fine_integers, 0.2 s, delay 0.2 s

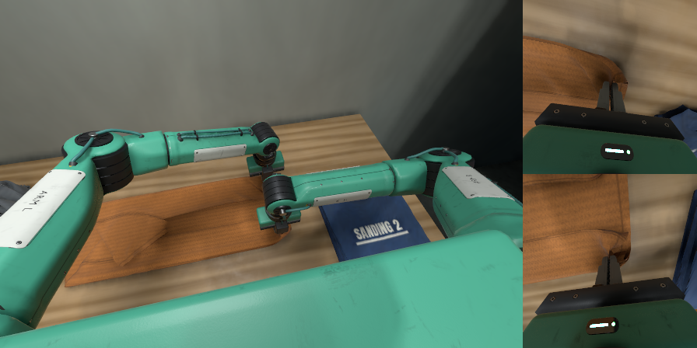R 378 -119 847, 0 -5 -100, 0 -100 5, 2. L 556 -123 846, 0 -6 -100, 1 -100 6, 4. Base. Head -12 54. Camera 127 -16 1509, 57 -12 -82, -20 -98 0
37825,-11939,84720,30882,7,55,236,55627,-12266,84623,30791,83,-11,405,0,0,0,-2019,9509

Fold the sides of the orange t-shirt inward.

37798,-13680,82204,31274,15,113,209,55671,-13936,82207,31215,87,-47,244,14,-7,0,-2026,9506
